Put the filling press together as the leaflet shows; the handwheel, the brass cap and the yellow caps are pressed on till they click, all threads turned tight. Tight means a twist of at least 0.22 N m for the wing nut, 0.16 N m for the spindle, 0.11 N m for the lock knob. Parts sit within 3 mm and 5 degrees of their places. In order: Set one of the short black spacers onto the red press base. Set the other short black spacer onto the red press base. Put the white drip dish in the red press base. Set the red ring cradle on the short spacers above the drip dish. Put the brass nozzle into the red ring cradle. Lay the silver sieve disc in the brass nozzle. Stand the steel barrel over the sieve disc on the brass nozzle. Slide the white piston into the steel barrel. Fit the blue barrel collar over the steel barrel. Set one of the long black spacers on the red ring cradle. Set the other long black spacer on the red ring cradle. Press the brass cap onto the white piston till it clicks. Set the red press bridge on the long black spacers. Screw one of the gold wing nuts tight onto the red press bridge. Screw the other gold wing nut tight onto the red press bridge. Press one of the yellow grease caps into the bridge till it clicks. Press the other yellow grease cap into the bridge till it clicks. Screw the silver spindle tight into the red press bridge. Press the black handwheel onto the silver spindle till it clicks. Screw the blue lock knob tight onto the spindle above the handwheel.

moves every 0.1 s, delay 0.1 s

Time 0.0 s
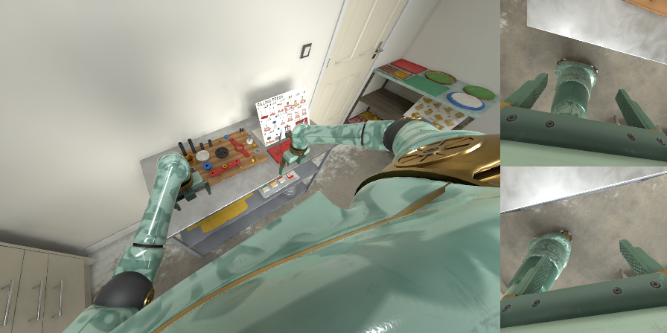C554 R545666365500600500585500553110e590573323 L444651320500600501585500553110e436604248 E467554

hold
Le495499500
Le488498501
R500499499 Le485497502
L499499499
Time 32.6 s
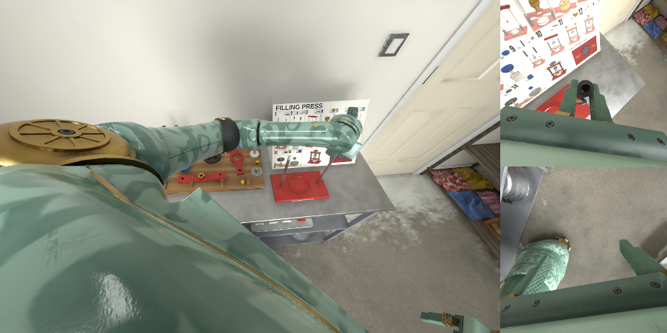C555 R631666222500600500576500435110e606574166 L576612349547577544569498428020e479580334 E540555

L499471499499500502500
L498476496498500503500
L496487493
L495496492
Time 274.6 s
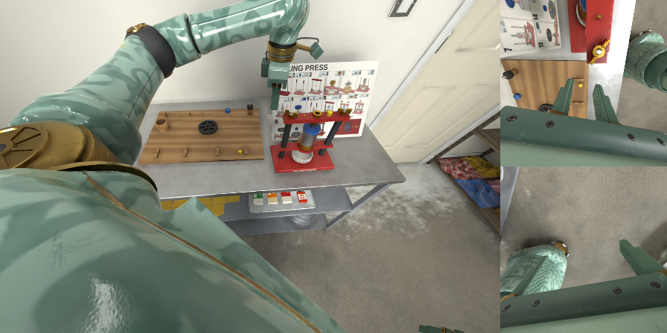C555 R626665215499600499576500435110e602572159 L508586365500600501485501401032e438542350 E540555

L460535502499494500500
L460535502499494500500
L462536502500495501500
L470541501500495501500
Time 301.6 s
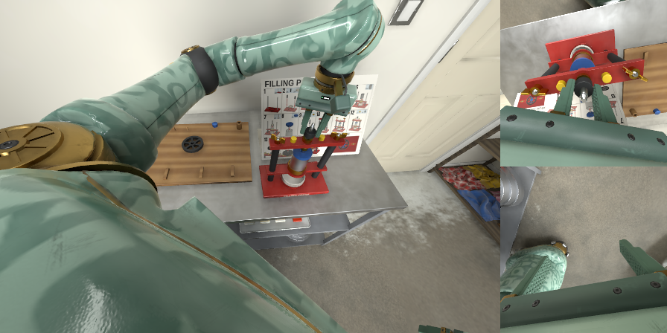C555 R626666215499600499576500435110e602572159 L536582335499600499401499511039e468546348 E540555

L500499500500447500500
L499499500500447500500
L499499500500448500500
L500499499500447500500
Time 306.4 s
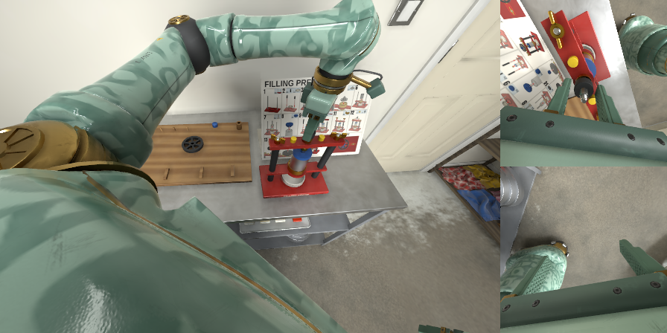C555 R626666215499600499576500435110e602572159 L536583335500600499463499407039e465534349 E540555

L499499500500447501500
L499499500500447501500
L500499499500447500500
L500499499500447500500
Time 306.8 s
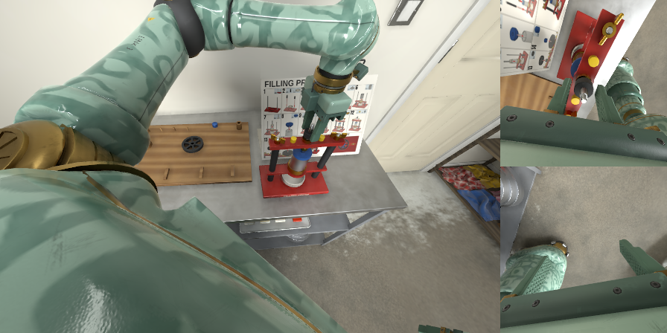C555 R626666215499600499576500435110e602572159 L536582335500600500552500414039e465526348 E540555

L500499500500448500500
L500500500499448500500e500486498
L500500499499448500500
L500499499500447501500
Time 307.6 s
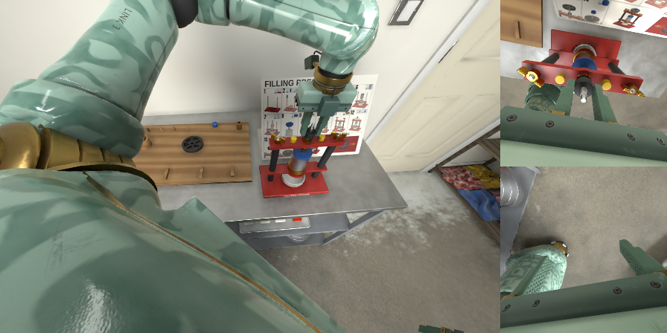C555 R626665215499600499576500435110e602572159 L536582335499600499596501473028e465517346 E540555

L501500500500555499500
L501500500500555499500
L501500500499555498500
L500500500499554498500
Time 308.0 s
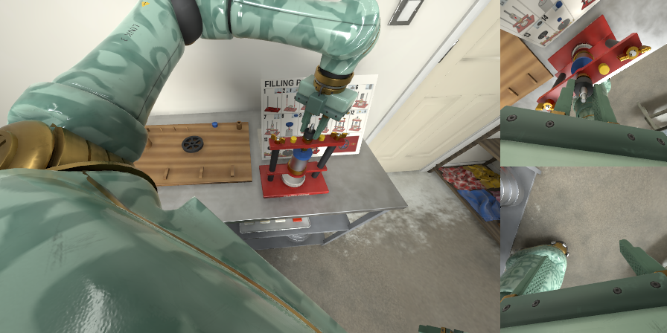C555 R626665215499600499576500435110e602572159 L536582335499600499547500412028e465524348 E540555

L500500500499554499500e498522504
L500501500500554499500
L501501500499554499500
L500501500499553499500
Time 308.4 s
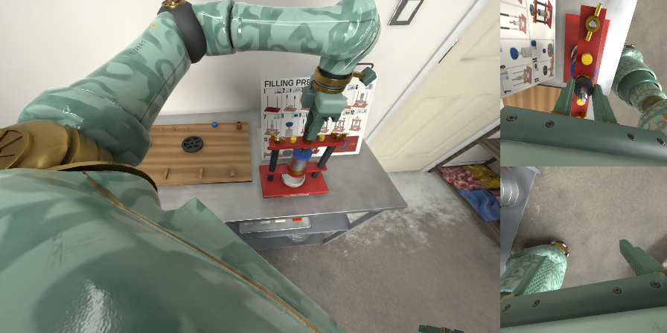C555 R626665215499600499576500435110e603572159 L536582335499600500468499405028e466532349 E540555

L500501500499553499500
L500501500499554499500
L500501500499554499500
L500501500499554499500e503522499
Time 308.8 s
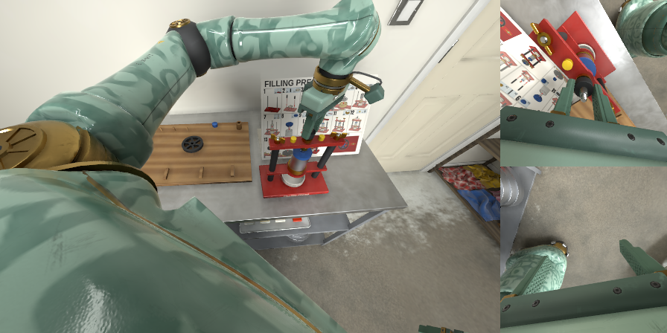C555 R626665215499600499576500435110e602572159 L536582335499600499414499448028e466539349 E540555

L500501500500554499500
L500501500500553499500
L500501500500550499500
L500501500500531499500
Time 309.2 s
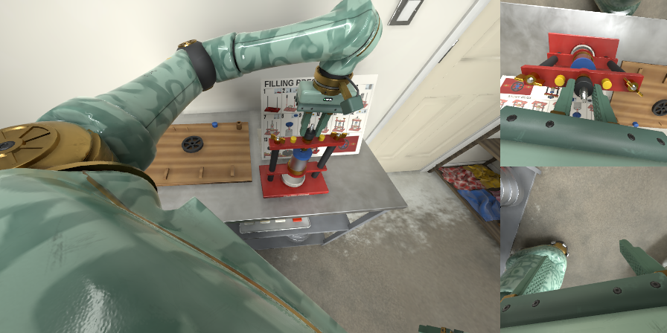C555 R626666215499600499576500435110e602572159 L536582335499600500405499530028e468546348 E540555

L500501500499511499500
hold
hold
L500501500500478499511e498498501
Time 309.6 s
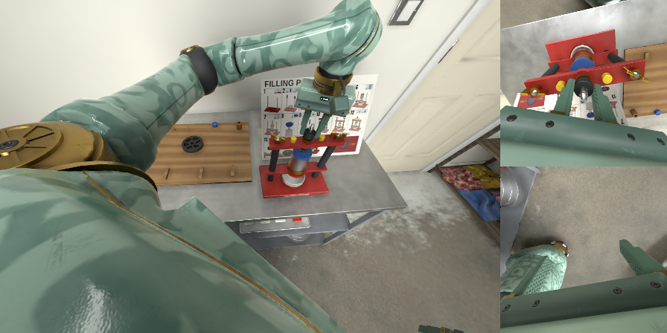C555 R626666215499600499576500435110e602572159 L536582335499600499405500530028e468547348 E540555

L500501500500455500500
L500501500500447500500
L500499500500447500500e495484502
L499499499500448500500
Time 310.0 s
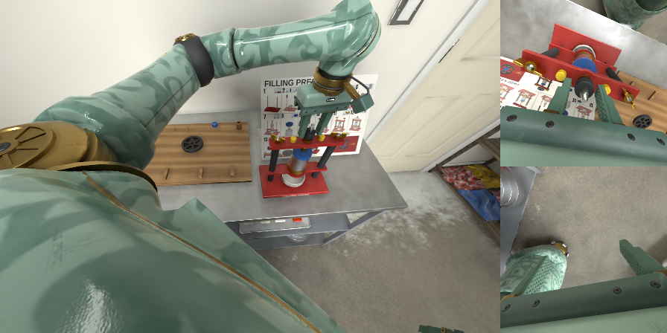C555 R626665215499600499576500435110e602572159 L536583335500600499408499462039e466541349 E540555

L500499499500447501500
L500499500500447501500
L500499500500447500500e499485499
L499499500500448500500
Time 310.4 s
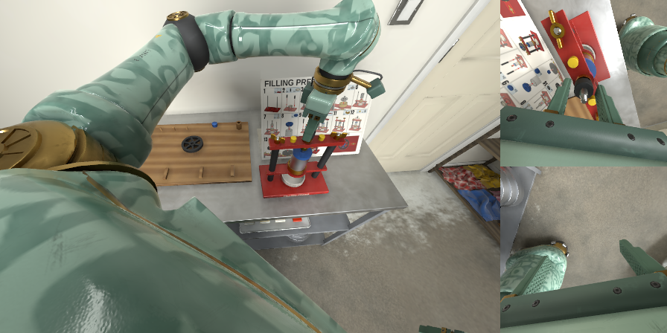C555 R626666215499600499576500435110e602572159 L536583335500600499473499404039e465534349 E540555

L499499500500447500500
L500499500500447501500
L500499499500447501500
L500499499500448500500
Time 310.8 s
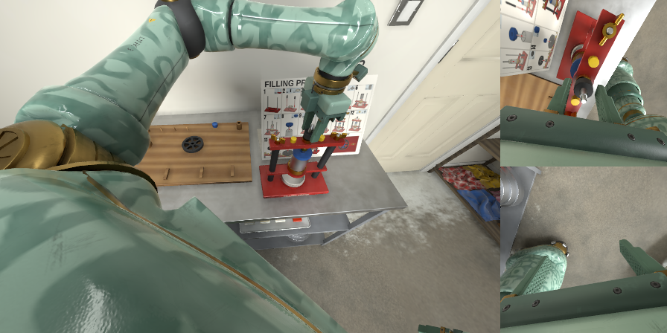C555 R626666215499600499576500435110e602572159 L536583335499600499543500410039e465526348 E540555

L500499500500448500500
L499499500499447500500
L500499499500447500500
L500499499500448501500e500486496
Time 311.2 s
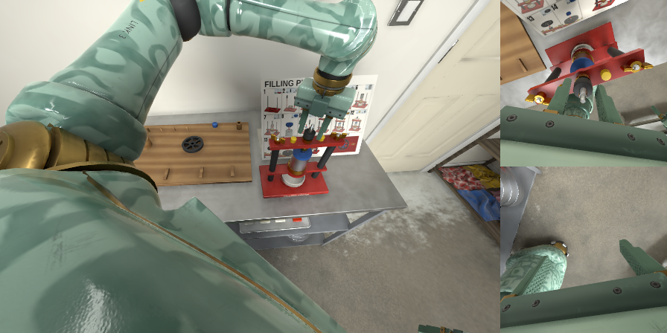C555 R626666215499600499576500435110e602572159 L536583334500600500598500478039e465518346 E540555

L500499500500455501476
L499500500500491500500
L499500500500532499500
L501500500500551499500
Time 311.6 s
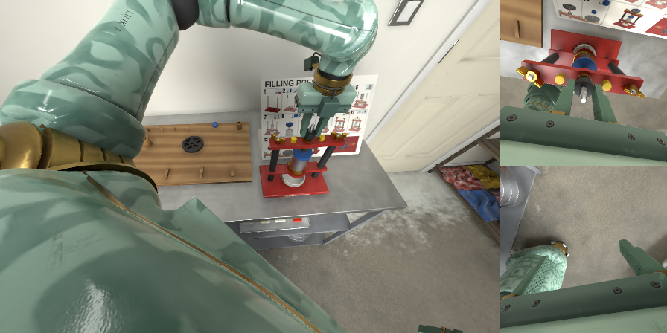C555 R626666215499600499576500435110e602572159 L536583335499600499596501473028e465518346 E540555

L501500500500555499500
L501500500500555499500
L501500500499555499500
L501500500499554499500
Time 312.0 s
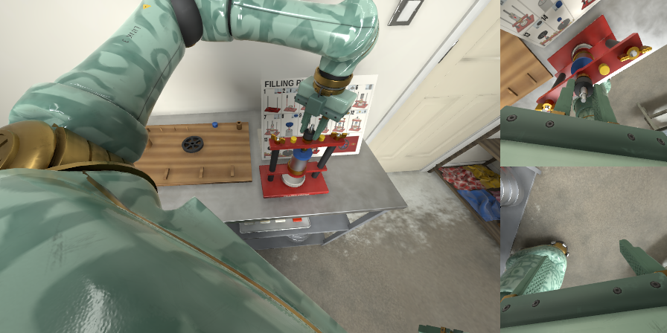C555 R626666215499600499576500435110e602572159 L536583335499600500547500412028e465525348 E540555

L501500500499554498500
L501500500499555498500
L501501500499555498500
L500501500499554499500e501522502
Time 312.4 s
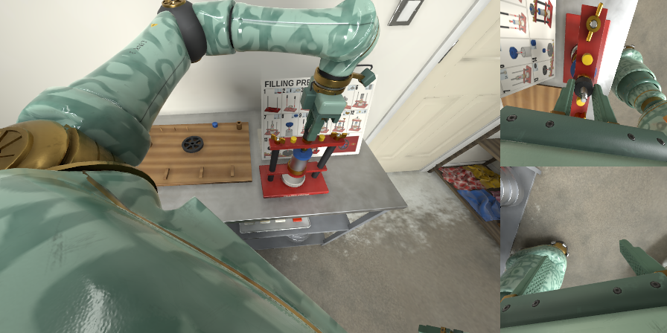C555 R626666215499600499576500435110e602572159 L536583335499600500478500402028e465532349 E540555

L500501500499554499500
L500501499499554499500
L500501499499554499500
L500501499499554499500
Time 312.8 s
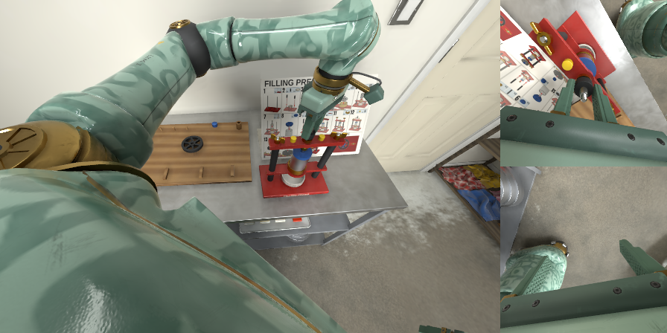C555 R626665215499600499576500435110e602572159 L536583334499600499414499448028e466539349 E540555

L500501499499555499500
L500501499500555499500e505523497
L500501499500551499500
L500501499499532499500
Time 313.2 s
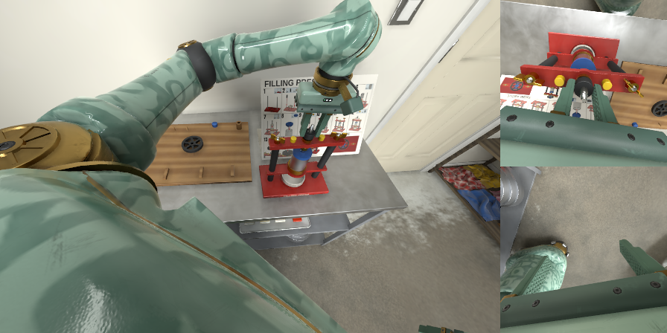C555 R626666215499600499576500435110e602572159 L536583334499600500403499524028e468547348 E540555

L500501499499512499500
hold
hold
L500501499500479500511
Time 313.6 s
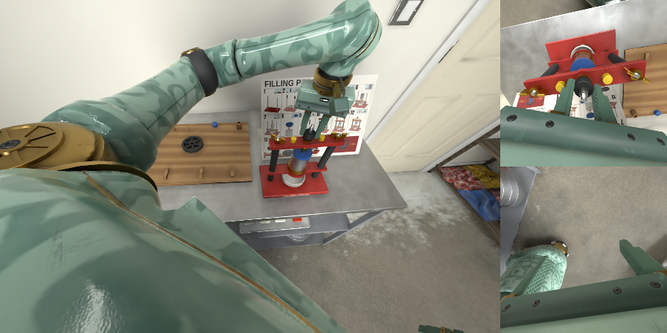C555 R626666215499600499576500435110e602572159 L536583335499600499406499533028e468548348 E540555

L500501499500456500500
L500500500500448500500
L499499500500447500500e495486502
L499499500500447500500
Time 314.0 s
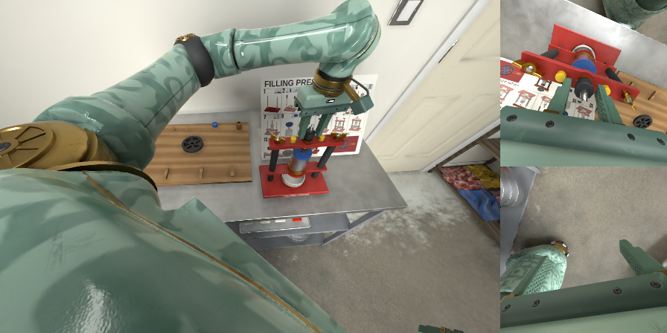C555 R626665215499600499576500435110e602572159 L536583334500600499412499453039e466541349 E540555

L500499500500447500500
L500499500500448500500
L500499500500447501500
L500499500500447501500
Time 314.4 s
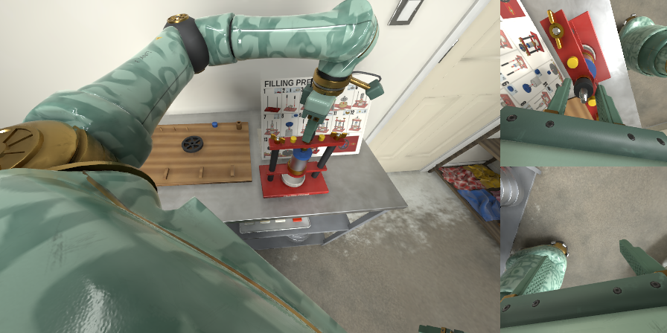C555 R626665215499600499576500435110e602572159 L536583335499600499473499404039e465533349 E540555

L500499500500447500500e498486499
L499499499500447500500
L499499499500447500500
L500499500500448500500
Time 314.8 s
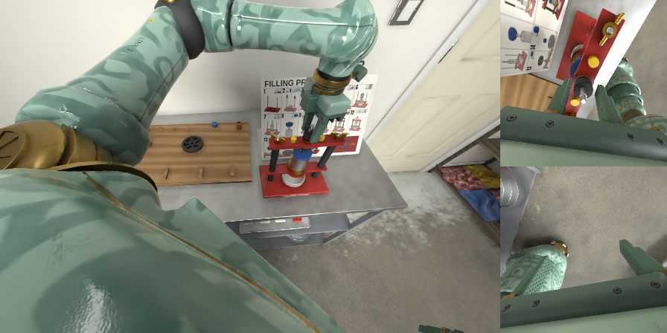C555 R626665215499600499576500435110e602572159 L536583334500600500551500414039e465527348 E540555

L500499500499447501500
L500499500499447501500
L500499500500447500500
L500499499500447500500
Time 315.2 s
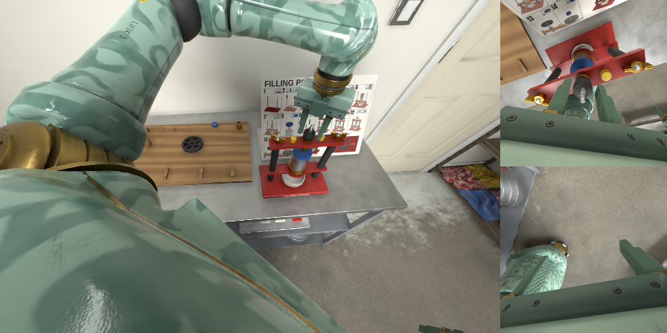C555 R626666215499600499576500435110e602572159 L536583335500600499597500478039e465519346 E540555

L499499499500454500476
L499500500500492500500
L500500500500532500500
L501500500500550499500
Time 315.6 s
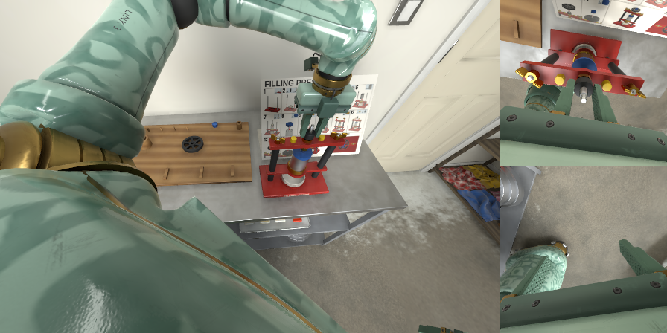C555 R626665215499600499576500435110e602572159 L536583335499600499599501483028e465517346 E540555

L501500500500555499500
L501500500500554499500
L501500500500554499500
L501500500500554499500e500522504
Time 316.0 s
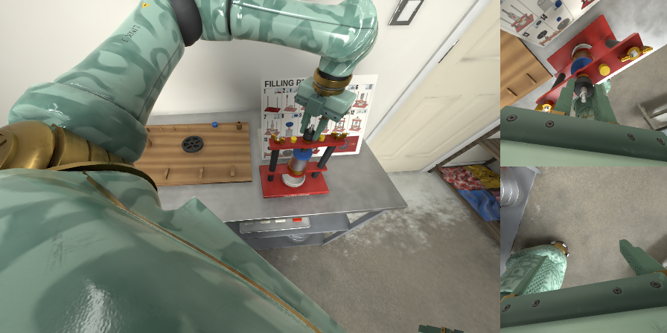C555 R626665215499600499576500435110e602572159 L536583335499600500547500412028e465524348 E540555

L501500500499554498500
L501500500499555498500
L501501500499554499500
L501501500499553499500
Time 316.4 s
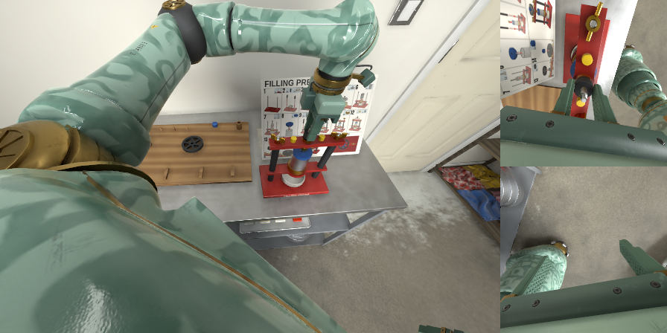C555 R626665215499600499576500435110e603572159 L536583335499600500478499403028e465532349 E540555

L500501500499554499500
L500501499499554499500
L500501499499555499500
L500501499499555499500e503522499
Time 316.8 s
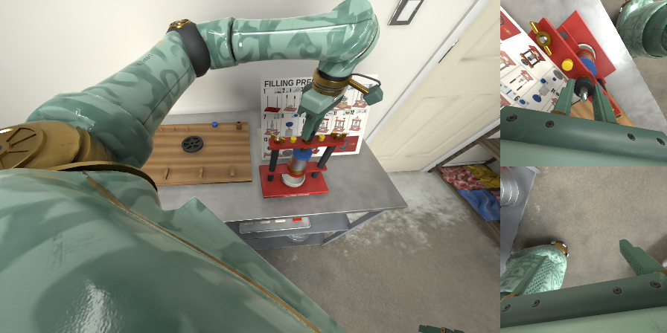C555 R626665215499600499576500435110e602572159 L536583335499600499409499458028e466539349 E540555

L500501499499554499500
L500501499499554499500
L500501499500550499500
L500501499500531499500
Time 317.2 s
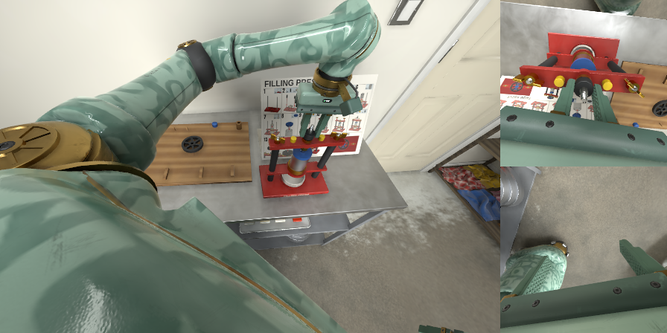C555 R626665215499600499576500435110e602572159 L536583335499600500403499524028e467547348 E540555

L500501499499512499500
hold
hold
L500501499500478500511e497497501
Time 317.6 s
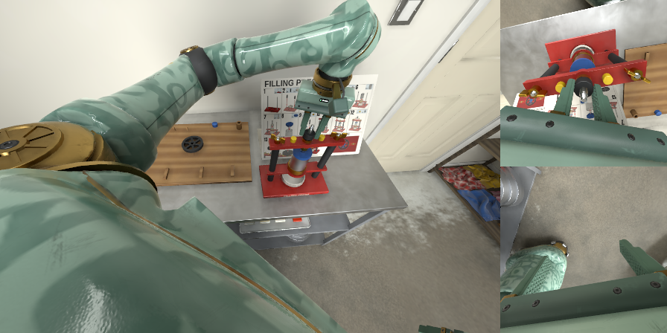C555 R626665215499600499576500435110e602572159 L536583335499600499406499534028e468547348 E540555

L500501499500456500500
L500499500500448500500
L499499500500447500500e495485502
L499499500500447500500
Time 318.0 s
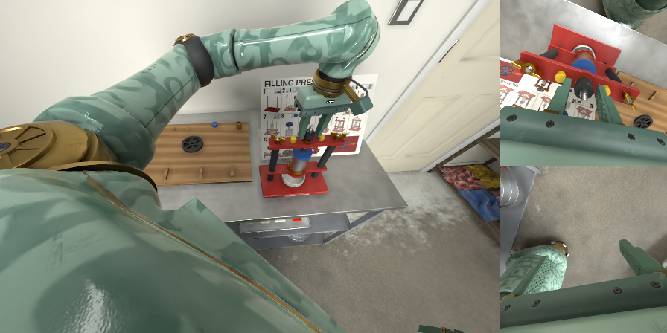C555 R626665215499600499576500435110e602572159 L536584334500600499412499453039e466541349 E540555

L500499500500448500500
L500499500500447500500
L500499500500447501500
L500499500500447501500e499485499
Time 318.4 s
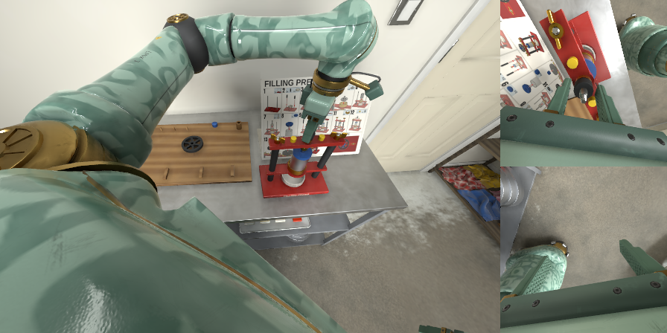C555 R626665215499600499576500435110e602572159 L536583335500600499463499407039e465533349 E540555

L500499499500447500500
L499499499500447500500
L499499500500447500500
L500499500499447500500
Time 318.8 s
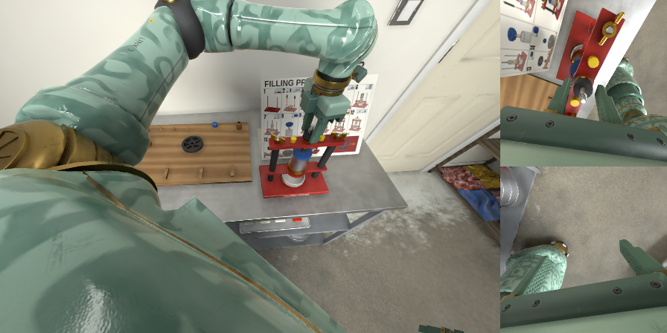C555 R626665215499600499576500435110e602572159 L536584335500600500543500410039e465526348 E540555

L500499500499448500500
L500499500500447501500
L500499499500447501500
L500499499500448500500
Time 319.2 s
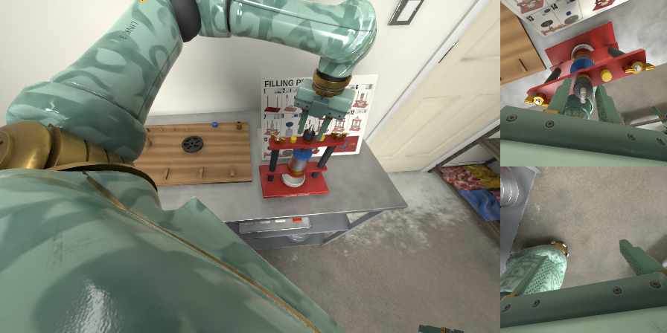C555 R626666215499600499576500435110e602572159 L536584334500600499597500478039e465519346 E540555

L499500500500455500476
L499500500500491500500
L500499499500532500500
L501499499500550499500
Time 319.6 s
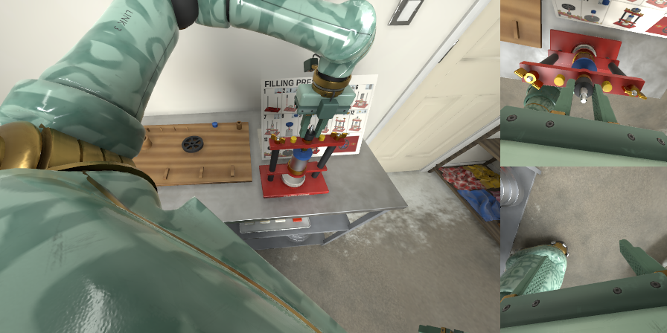C555 R626665215499600499576500435110e602572159 L536584334499600499596500473028e465517346 E540555

L501500499500554499500
L500500500500554499500e500521505
L500500500499554499500
L500500500500554499500
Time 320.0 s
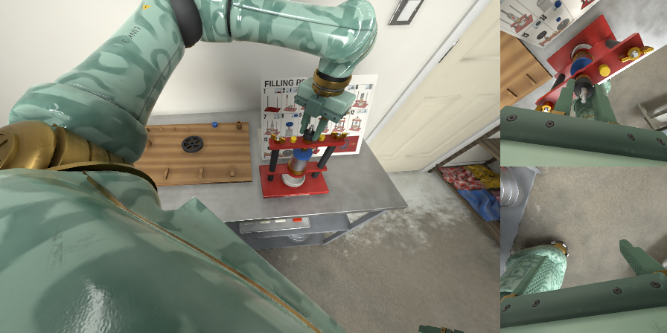C555 R626665215499600499576500435110e602572159 L536583335499600499547500412028e465525348 E540555

L500500499500554499500
L500500499499554499500
L500500499499553499500
L500500500499553499500
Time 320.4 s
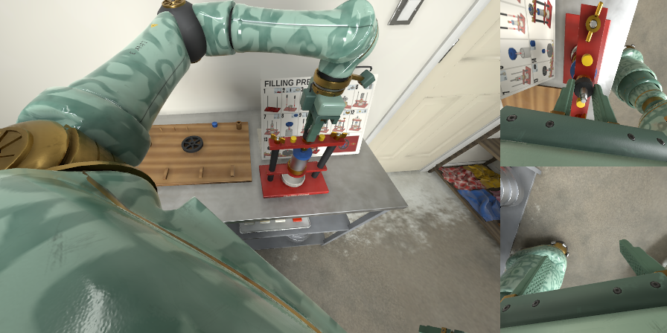C555 R626665215499600499576500435110e602572159 L536584334499600500468500405028e465532349 E540555

L500500500499553499500e501521501
L500500500499554499500
L500500500499553499500
L500500500499553499500
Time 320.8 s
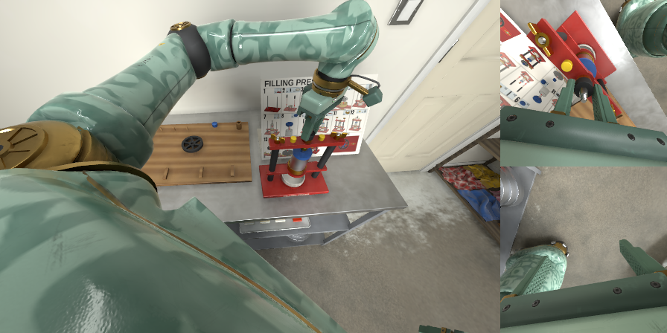C555 R626665215499600499576500435110e602572159 L536584335500600499409499459028e466540349 E540555

L500500500500552499500
L500500500500553499500e505521497
L500500500500549499500
L500500500500531499500
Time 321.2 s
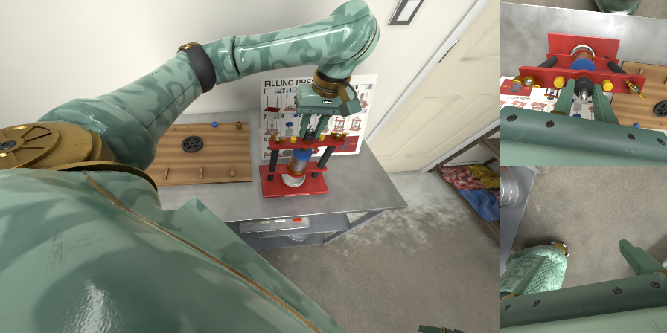C555 R626666215499600499576500435110e602572159 L536584335499600499403499526028e467548348 E540555

hold
hold
L500500500500500499500
hold
L500500500500496499511
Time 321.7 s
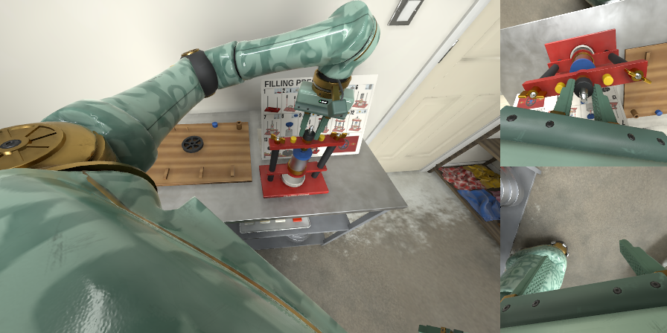C555 R626666215499600499576500435110e602572159 L536584335499600500406499534028e468549348 E540555

L500500500500478500500
L500500500500458500500
L500499499500449500500
L499499499500446500500e496485502
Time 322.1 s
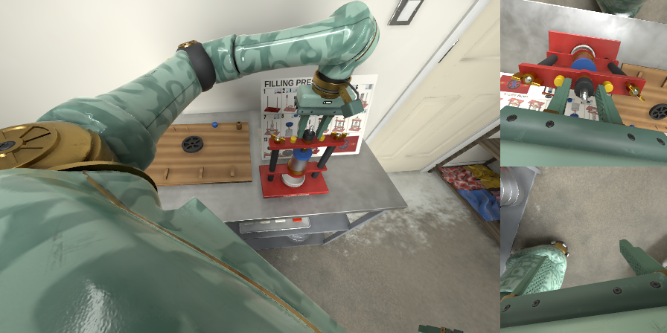C555 R626666215499600499576500435110e602572159 L536584334499600499404499472039e467543349 E540555

L499499500500446500500
L500499500500447500500
L500499500500448500500
L500499499500447500500
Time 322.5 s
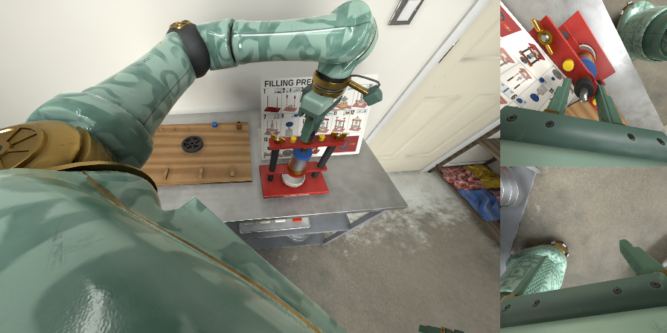C555 R626665215499600499576500435110e602572159 L536584335500600499454499411039e465536349 E540555

L500499500500447501500
L500499500500447501500
L500499500500447500500e498488499
L499499499500447500500
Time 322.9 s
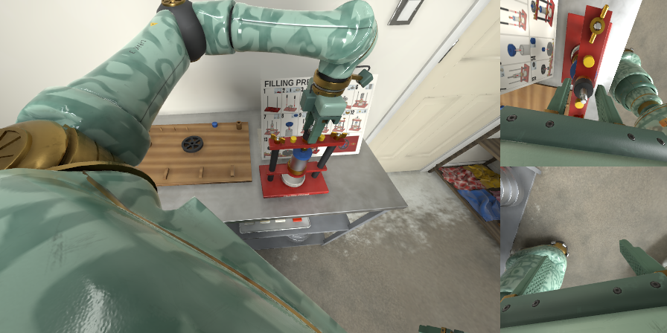C555 R626665215499600499576500435110e602572159 L536584335500600500533500406039e465529349 E540555

L499500500499447500500
L500499500499447500500
L500499499500447501500
L500499499500447501500
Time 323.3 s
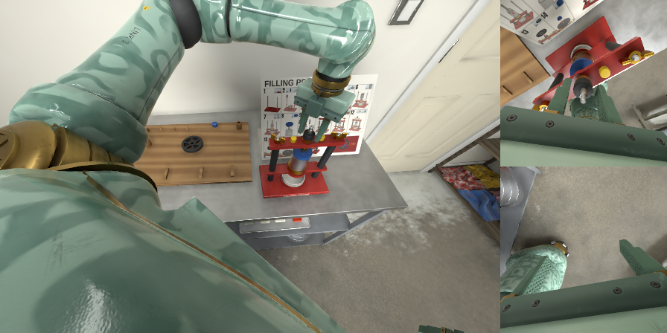C555 R626665215499600499576500435110e602572159 L536584334499600499591500459039e465521347 E540555

L500499500500448500500
L499499500500455500476
L499500499500492500500
L500500499500532500500
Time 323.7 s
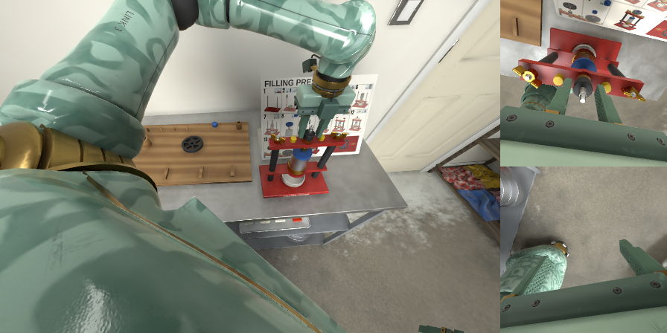C555 R626665215499600499576500435110e603572159 L536584335500600499600500492028e465516346 E540555

L501500500500550499500
L501500500500554499500
L500500500500555499500
L500500500499555499500
